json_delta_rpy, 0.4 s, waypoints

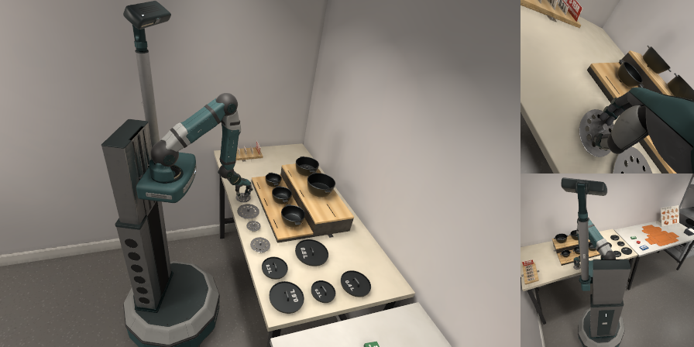R 370 271 27, 0 0 -100, 78 63 0, 26, tips 15 26 124, 23 67 126, 7 67 125. Base. Camera 538 -1120 1151, -5 82 -57, 99 11 7

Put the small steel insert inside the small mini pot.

{"arm": {"position": {"x": 0.3, "y": 0.2, "z": -0.8}, "rotation": {"roll": -0.1, "pitch": 0.1, "yaw": 0.0}, "grip": 0.18, "thumb": {"thumb_x": 0.0, "thumb_y": 4.0, "thumb_z": 1.0}, "index": {"index_x": 0.0, "index_y": -5.0, "index_z": 0.0}, "middle": {"middle_x": 0.0, "middle_y": -5.0, "middle_z": 0.0}}, "base": {"forward": -0.1, "left": 0.0, "turn_left": 0.0}}
